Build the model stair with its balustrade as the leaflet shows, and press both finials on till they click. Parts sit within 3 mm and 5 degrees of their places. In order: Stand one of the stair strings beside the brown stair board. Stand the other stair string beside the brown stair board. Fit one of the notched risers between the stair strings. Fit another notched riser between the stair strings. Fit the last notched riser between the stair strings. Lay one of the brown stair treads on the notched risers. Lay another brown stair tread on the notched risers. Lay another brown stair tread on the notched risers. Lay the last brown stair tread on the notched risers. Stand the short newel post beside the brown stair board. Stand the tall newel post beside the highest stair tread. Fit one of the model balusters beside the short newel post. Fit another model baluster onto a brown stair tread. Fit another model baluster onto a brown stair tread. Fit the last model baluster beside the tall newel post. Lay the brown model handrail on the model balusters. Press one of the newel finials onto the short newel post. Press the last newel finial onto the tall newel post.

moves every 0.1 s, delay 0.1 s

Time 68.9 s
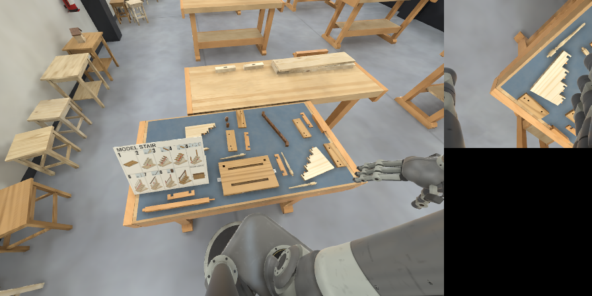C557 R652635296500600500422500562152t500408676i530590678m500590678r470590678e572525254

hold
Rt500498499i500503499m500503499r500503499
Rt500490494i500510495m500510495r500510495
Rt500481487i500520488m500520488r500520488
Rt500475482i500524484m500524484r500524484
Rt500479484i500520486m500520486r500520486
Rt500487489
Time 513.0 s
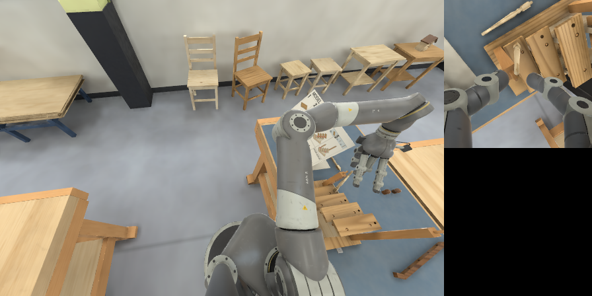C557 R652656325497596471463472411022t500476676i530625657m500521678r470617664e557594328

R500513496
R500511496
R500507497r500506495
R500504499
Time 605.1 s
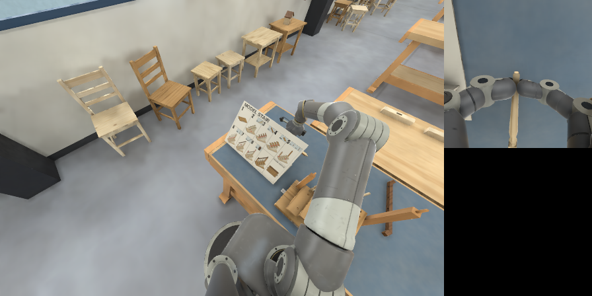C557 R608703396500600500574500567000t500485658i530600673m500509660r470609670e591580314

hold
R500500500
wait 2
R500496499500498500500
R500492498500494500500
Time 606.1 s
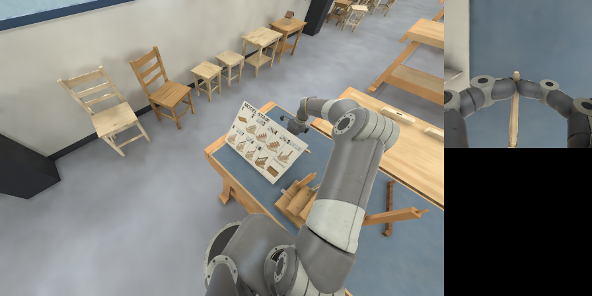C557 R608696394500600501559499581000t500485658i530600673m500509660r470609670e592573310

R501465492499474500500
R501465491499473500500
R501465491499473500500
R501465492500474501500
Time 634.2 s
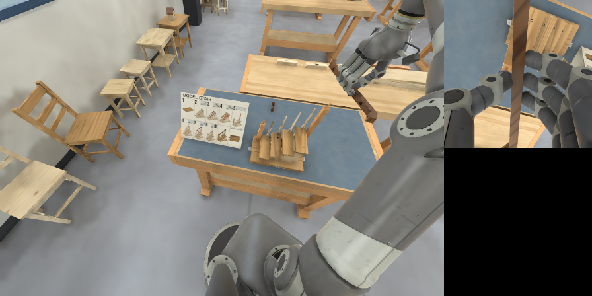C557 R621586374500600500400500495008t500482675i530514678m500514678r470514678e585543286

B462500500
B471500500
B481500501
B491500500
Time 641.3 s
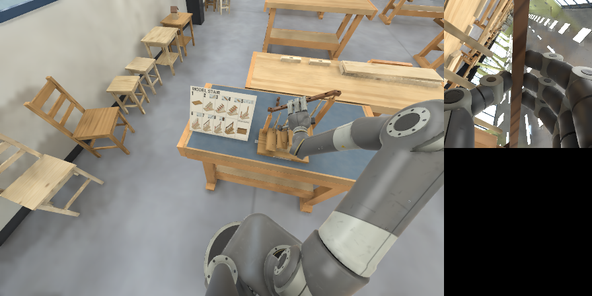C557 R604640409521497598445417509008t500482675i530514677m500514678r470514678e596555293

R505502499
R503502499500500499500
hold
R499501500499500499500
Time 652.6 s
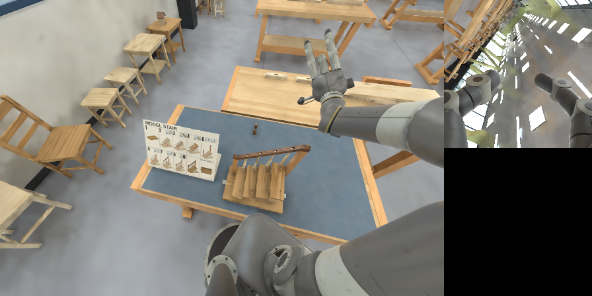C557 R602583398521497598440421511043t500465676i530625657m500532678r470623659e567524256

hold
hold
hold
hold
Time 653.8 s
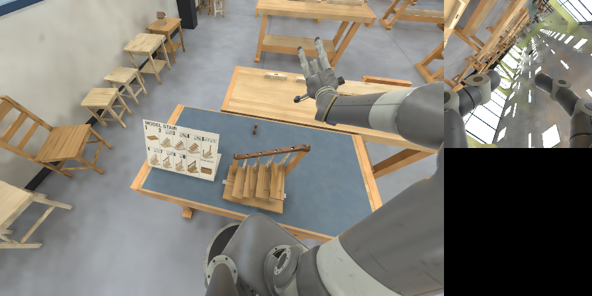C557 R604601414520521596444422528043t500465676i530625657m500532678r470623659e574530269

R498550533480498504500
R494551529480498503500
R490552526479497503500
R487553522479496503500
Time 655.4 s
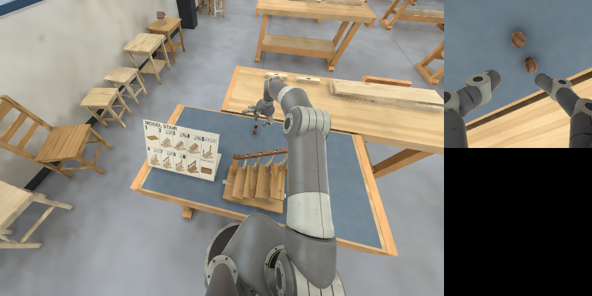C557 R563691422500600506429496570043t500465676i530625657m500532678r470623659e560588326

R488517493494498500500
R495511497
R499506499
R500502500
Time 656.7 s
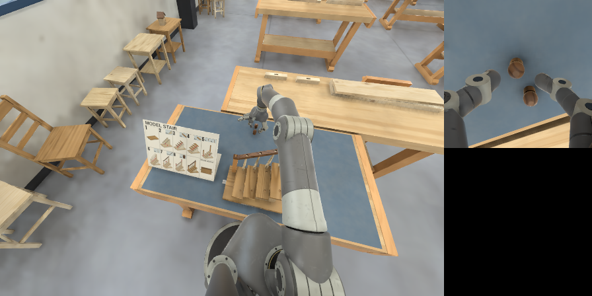C557 R560702421500600500428500569043t500465676i530625657m500532678r470623659e559598328

R500511500
R500512500
R500509500
R500505500
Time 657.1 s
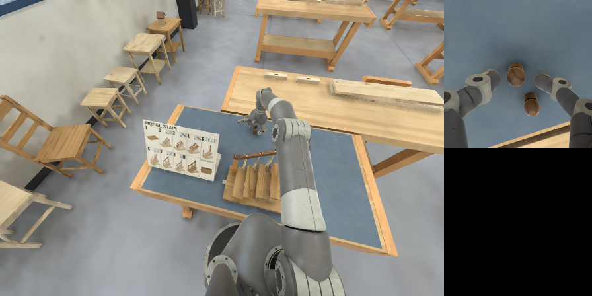C557 R560707421500600500428500569043t500465676i530625657m500532678r470623659e559601329

hold
hold
Rt500504500m500496500r500502498
Rt500505500m500495500
Rt500505500m500495500
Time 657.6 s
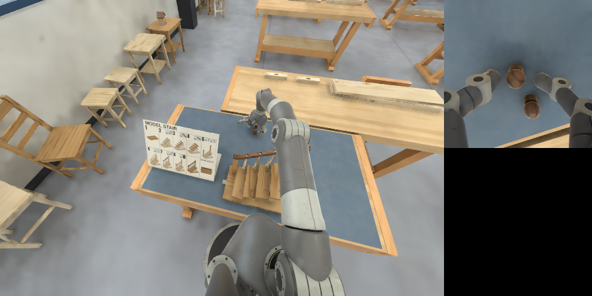C557 R560707421500600500428500569038t500468676i530625657m500530678r470622659e559601329

Rt500505500m500495500
Rt500505500m500495500
Rt500505500m500495500
Rt500505500m500495500
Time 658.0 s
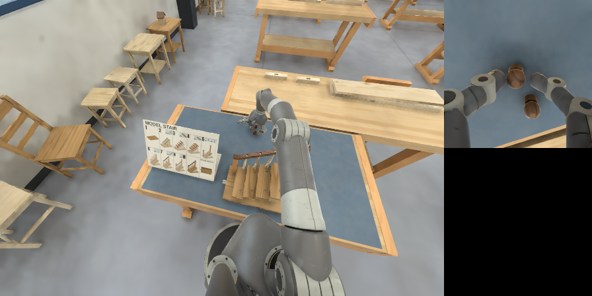C557 R560707421500600500428500569027t500473676i530625657m500524678r470622660e559601329

Rt500505500m500495500
Rt500505500m500495500
Rt500504498i500499501m500492497
Rt500515494i500494505m500476489r500499500
Rt500525488i500493506m500462479r500496504
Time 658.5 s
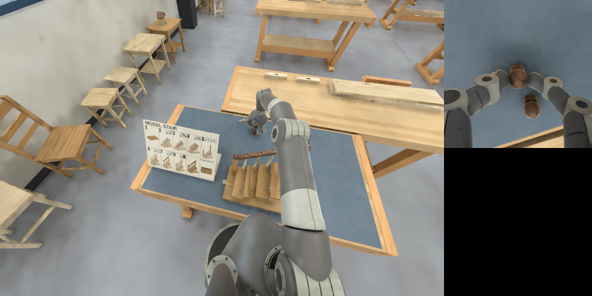C557 R560707421500600500428500569021t500476676i530624657m500521678r470622660e559601329

Rt500528487i500493506m500459477r500493506
Ri500492506m500460478r500493505
Ri500492506r500493505
Ri500492506r500493505
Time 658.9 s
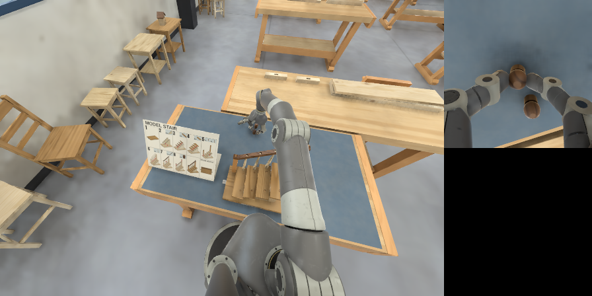C557 R560707421500600500428500569018t500478675i530615665m500519677r470613666e559601329

Ri500492505r500493505
Ri500492505
R500496500r500498501
R500491499i500494504r500501499
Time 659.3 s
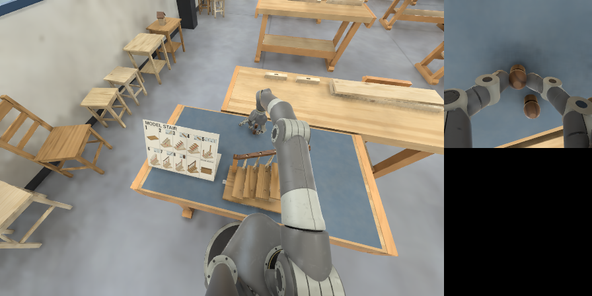C557 R560707421500600500428500569018t500478675i530606671m500519677r470606671e559601329

R499482499500499500500
R497472498500498500500
R493460497500495500500i500500499
R489451494499492500500
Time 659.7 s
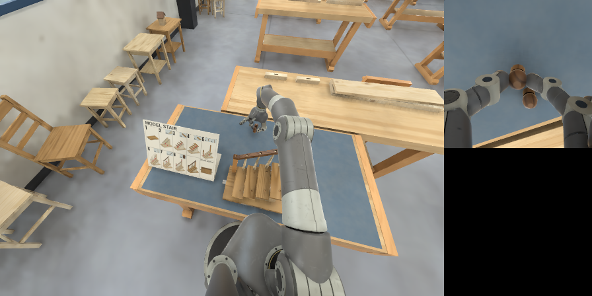C557 R559698420500600500426500567018t500478675i530601674m500519677r470603673e558592327

R485443492499489500500
R482439490499487500500i500496502
R481437487499486499500i500494503
R480438485499485499500
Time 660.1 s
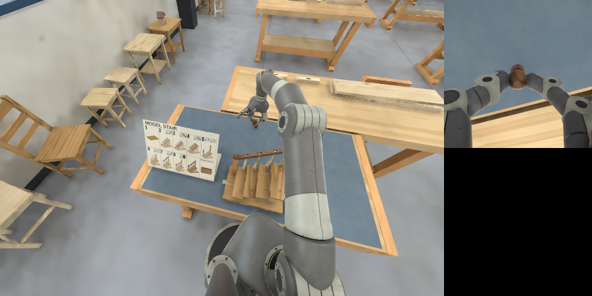C557 R552672417500600500415500553018t500478675i530600674m500519677r470603673e555574320

R479440482499483500500
R478444479499481500500
R476448473499479500500
R474453468499477499500
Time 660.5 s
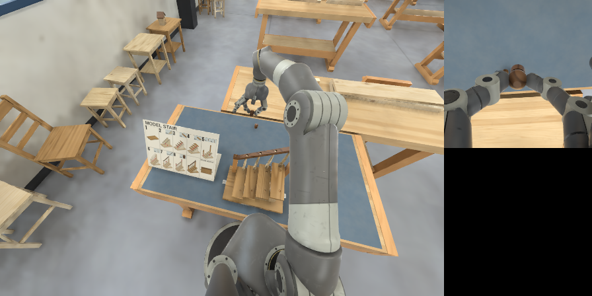C557 R542647408500600500404500528018t500478675i530596676m500519677r470603673e553557310

R474459463499476499500
R476463459499475500500
R478468455498475500500
R480475452498475500500
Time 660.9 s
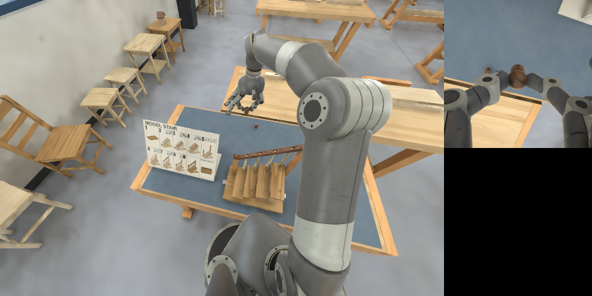C557 R531629391501600501400501491018t500478675i530596676m500519677r470603673e552541293

R482486451499475500500
R485497450499476500500
R488510451498478500500
R490522453498480500500
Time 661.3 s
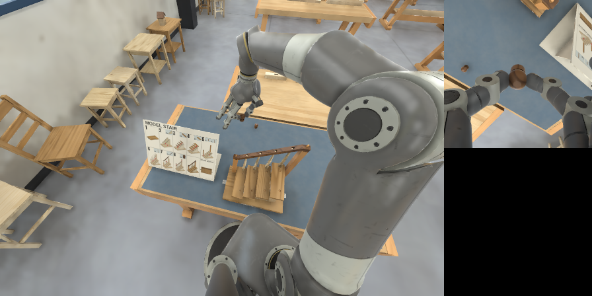C557 R524625370501600501411501455018t500478675i530596676m500519677r470603673e552530276

R493532458499482501500
R494536462499484501500
R497535470499488501500
R498532478499491501500
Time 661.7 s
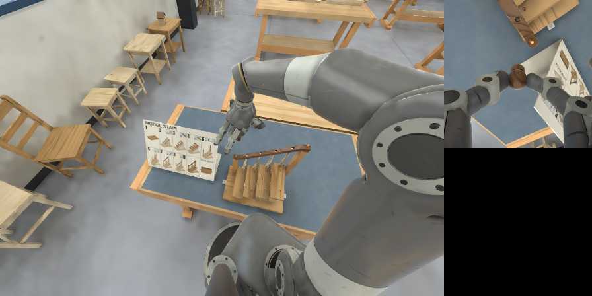C557 R520639352500600500426500433018t500478675i530596676m500519677r470603673e552527269

R499526486499494500500
R499519492500497500500
R499512497e497501503
R500507499
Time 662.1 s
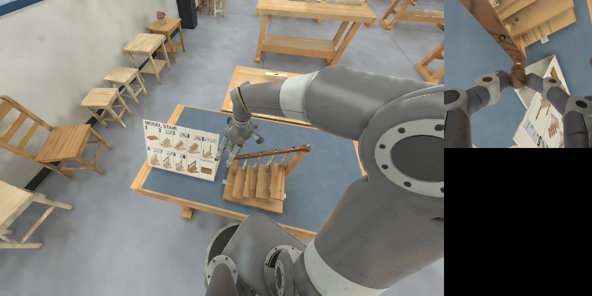C557 R520650346500600500431500428018t500478675i530596676m500519677r470603673e552527270

R500504500
hold
hold
hold
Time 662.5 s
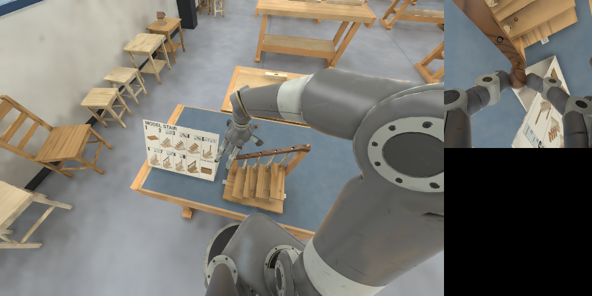C557 R520651346500600500431500428018t500478675i530596676m500519677r470603673e551527271

R500501499
R500504499t500528487i500499500m500461479
R500507499
R500509500
R500508500
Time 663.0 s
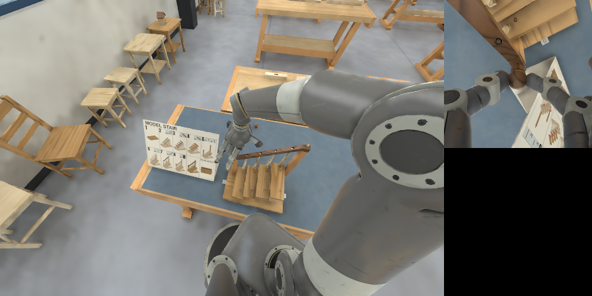C557 R520654346500600499431500428018t500478675i530594676m500519677r470603673e552528272

R500506500
R500504500
hold
R500502500
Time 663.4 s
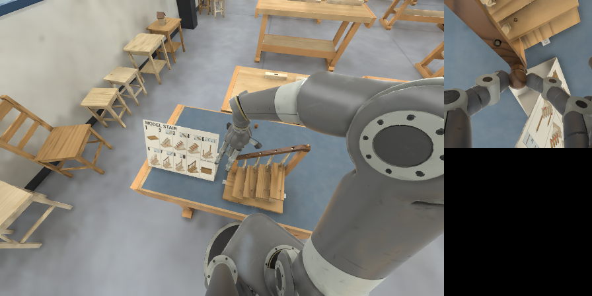C557 R520656346500600500431500428018t500478675i530595676m500519677r470603673e552529273

R500502499
hold
hold
hold
R501502500
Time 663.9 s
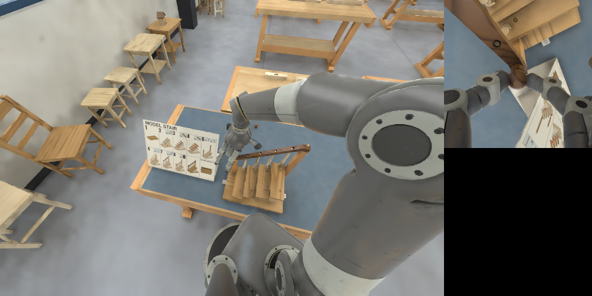C557 R520657346500600500431500428018t500478675i530595676m500519677r470603673e552529273

R501504500500499500500
R500505500
R500504500
R500504500
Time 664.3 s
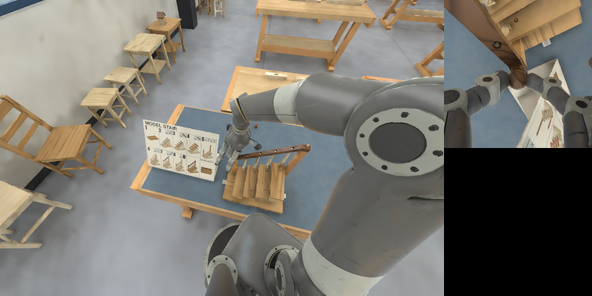C557 R520658346500600500431500427018t500478675i530595676m500519677r470603673e552529274

R500506500
hold
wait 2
R500500501500500500500
hold
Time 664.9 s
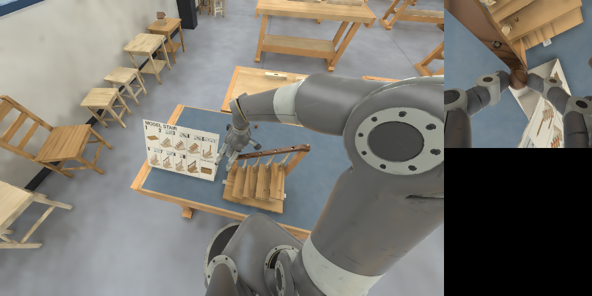C557 R520658347500600500431500427018t500478675i530595676m500519677r470603673e551529275

R500501500
hold
hold
hold
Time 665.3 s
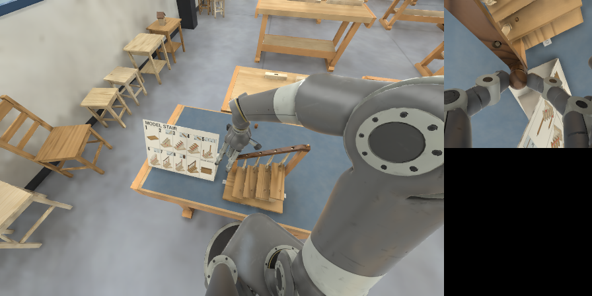C557 R520658347500600500431500427018t500478675i530595676m500519677r470603673e552529274

R500500500
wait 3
Rt500525489m500464482
Rt500511496m500483494r500502499
Rt500499500m500500501r500501500
Rt500498500m500501500
Rt500497500m500502500
Rt500497500m500503499r500499501
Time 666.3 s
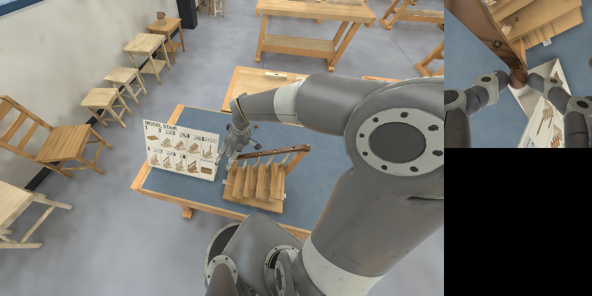C557 R520658347500600500431500427023t500475675i530595676m500522678r470603673e552529274

Rt500490500i500511494m500510500r500508495
Rt500490500i500517491m500510500r500513491
Rt500493501i500517491r500510493
Ri500515490r500512491
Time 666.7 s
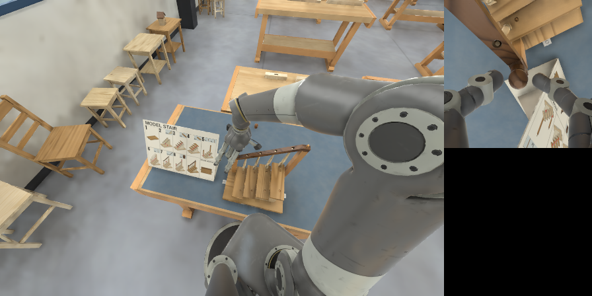C557 R520658347500600500431500427041t500467675i530609669m500531678r470612667e552529274

Ri500514490
Ri500511491r500507494
Ri500507494r500505496
Ri500502498r500505496
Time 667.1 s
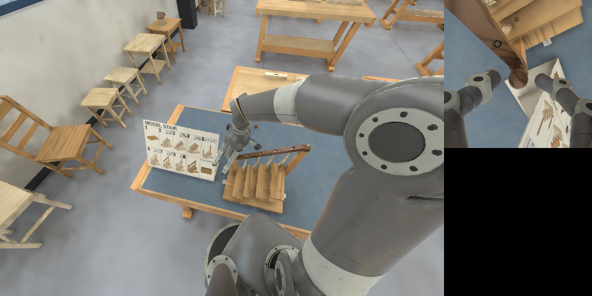C557 R520658347500600500431500427043t500466676i530621660m500532678r470618663e552529274

Ri500505496
Rr500505496
R500499499i500503497
R500497499
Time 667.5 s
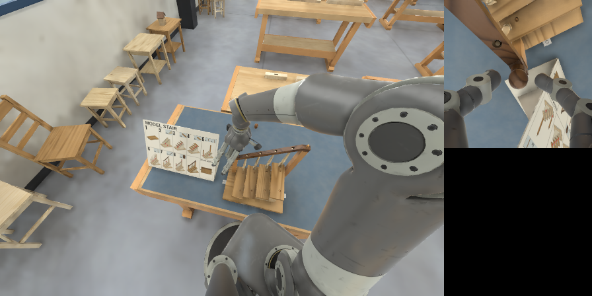C557 R520658346500600500431500427043t500466676i530625657m500532678r470623658e552529274

R500490500500501500500
R500482502500503501500r500501499
R500478506500507502500
R500477510500511502500
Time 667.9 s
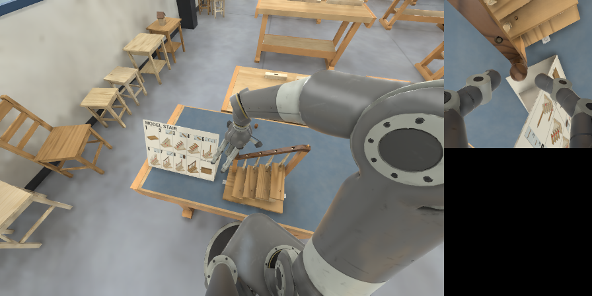C557 R520651348498600500427499431043t500466676i530624657m500532678r470624657e552528271

R500481517500518504500
R499485522500524506500
R500488526500528506500
R501490528500530507500
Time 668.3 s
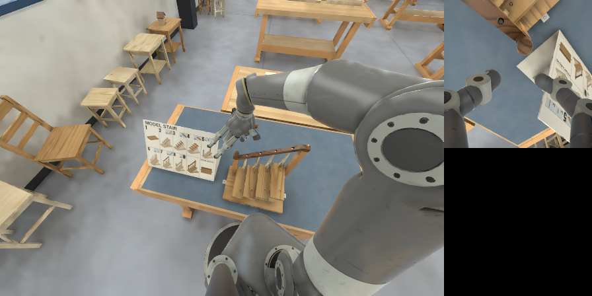C557 R519644357492600502409493460043t500466676i530624657m500532678r470625657e552528273

R502493529499531507500
R503496529499531507500
R505499529499531507500
R506502529499531507500
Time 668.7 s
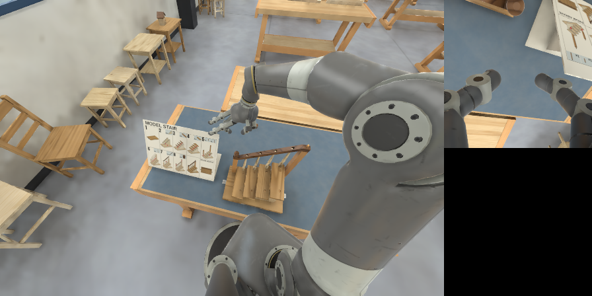C557 R520642370483598506402483507043t500466676i530624657m500532678r470625657e554531279

R507505528499530507500
R507508527499528507500
R509510526499528507500
R511512527498530507500
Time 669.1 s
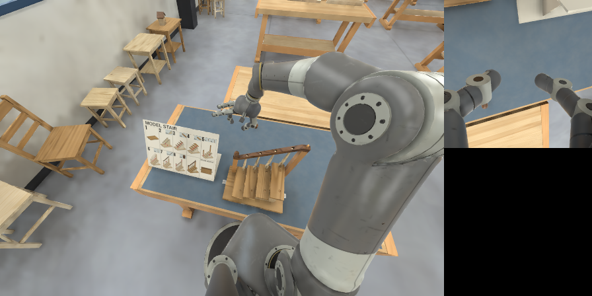C557 R524645382477597512418474550043t500466676i530624657m500532678r470625657e555536286

R512514528498531507500
R513514529498531507500
R514514528498531508500e498511515
R516514526498530508500
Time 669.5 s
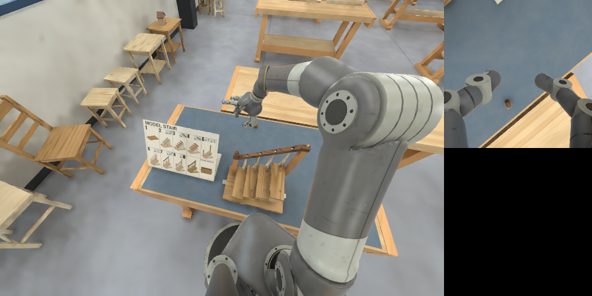C557 R529651395474595520454470584043t500466676i530624657m500532678r470625657e554541294

R517515526498530507500
R518516526498530508500
R518516524498529508500
R518515523499528507500
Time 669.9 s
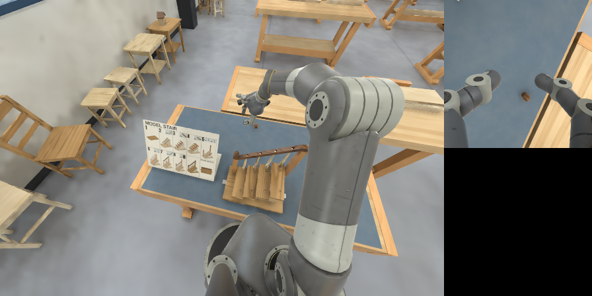C557 R537658407474593527500472596043t500466676i530624657m500532678r470625657e554547301

R518517522499528507500
R520521522498529508500
R523525523499529509500
R524528522499529509500
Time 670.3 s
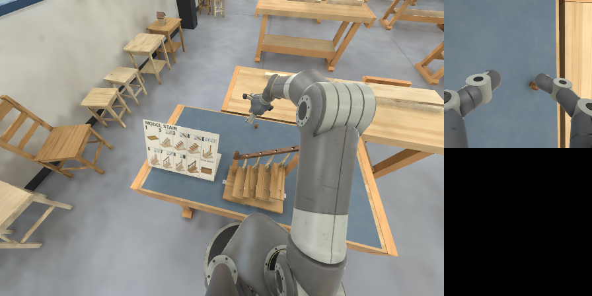C557 R546667417476591535545478587043t500466676i530624657m500532678r470625657e554555308

R524531521499530509500
R524534520499530509500
R524535518500528509500
R525535517500527509500
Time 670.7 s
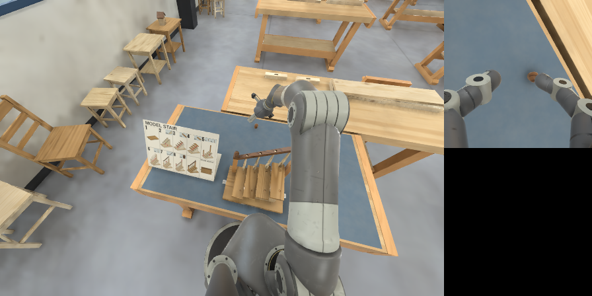C557 R556681426481589542581490558043t500466676i530624657m500532678r470625657e555566316

R522533514500524507500
R516529511501519506500
R511523507501513504500
R509519504501508502500
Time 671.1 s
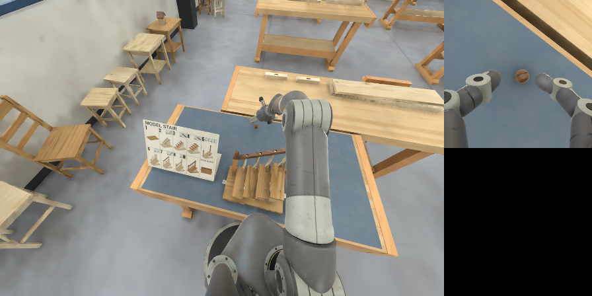C557 R564694432485587546595499532043t500466676i530624657m500532678r470625657e557576321

R505514502501504501500
R501508501
R500504499
R500501499
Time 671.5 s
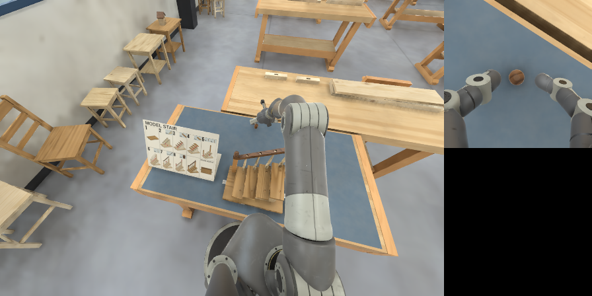C557 R565698432486587548596500528043t500466676i530624657m500532678r470625657e558579322

hold
hold
R499503501
R499506503500501500500
R499510503
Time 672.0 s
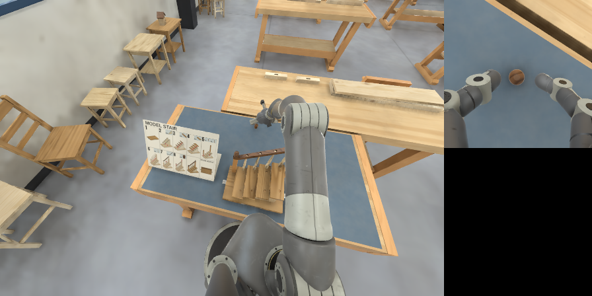C557 R565699433486587548596500528043t500466676i530624657m500532678r470625657e557580323

R499513503
R500516501501500500500
R501515500
R500511500
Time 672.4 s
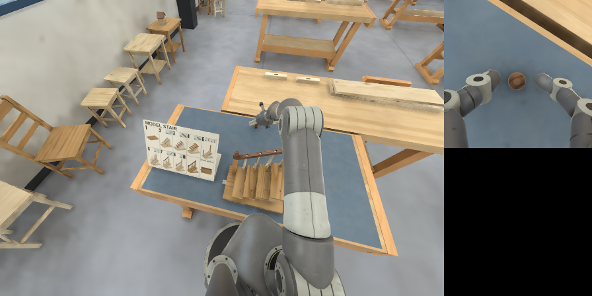C557 R565705434486587548596500528043t500466676i530624657m500532678r470625657e558585325

R500507500
hold
hold
hold
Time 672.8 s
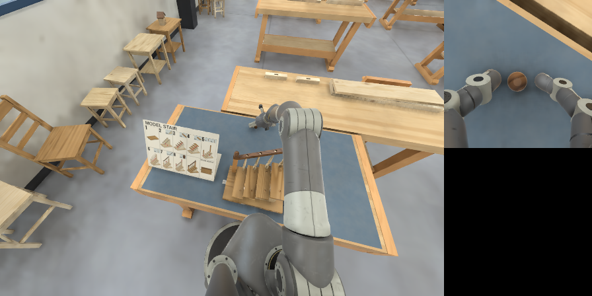C557 R565708434486586548596500528043t500466676i530624657m500532678r470625657e559586325

Rt500505500m500497501
Rm500496501
Rt500505500
Rt500505500m500495500
Rt500505500m500494500
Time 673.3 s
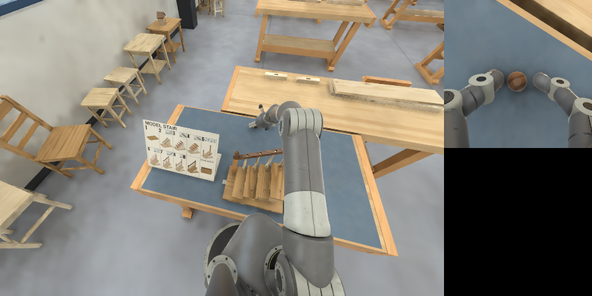C557 R565708434486586548596500528035t500470676i530624657m500529678r470625657e559586325

Rt500505500m500494500
Rt500505500m500494500
Rt500505500m500494500
Rt500505500m500494500
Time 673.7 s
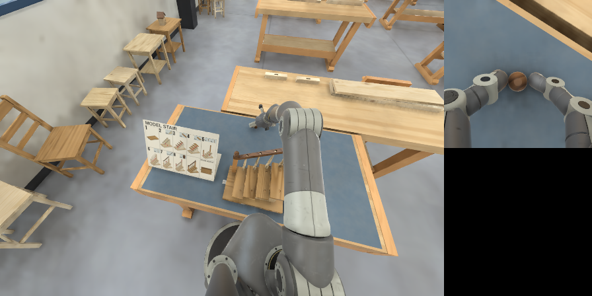C557 R565708434486586548596500528023t500476676i530624657m500522679r470625657e559586325

Rt500505498i500499501m500491497r500499501
Rt500516493i500494505m500475488r500495504
Rt500526487i500493506m500461478r500493506
Rt500528486i500492506m500458476r500493506
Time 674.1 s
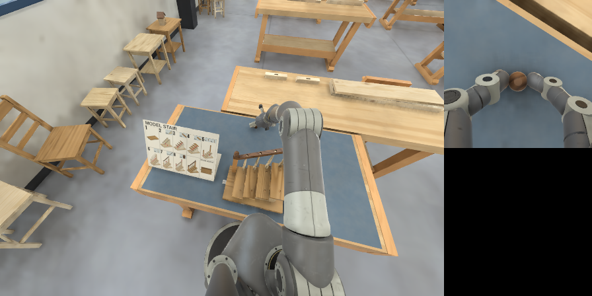C557 R565708434486586548596500528019t500478676i530622660m500520678r470622659e559586325

Rt500528487i500492506r500492506
Ri500492506r500492506
Ri500492505r500492506
Ri500492505r500492505
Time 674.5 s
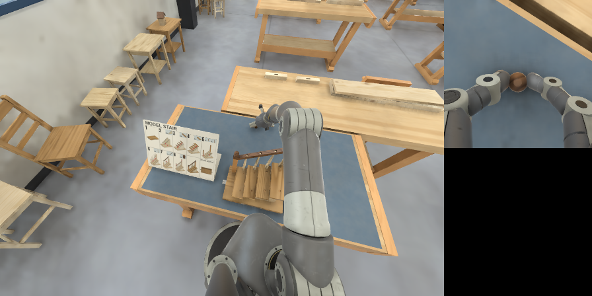C557 R565708434486586548596500528018t500478675i530612667m500520677r470613666e559586325

Ri500492505r500492505
R500496500i500492505r500493504
R501491499i500492505r500493504
R501484497500499500500i500493504r500494503e496488496
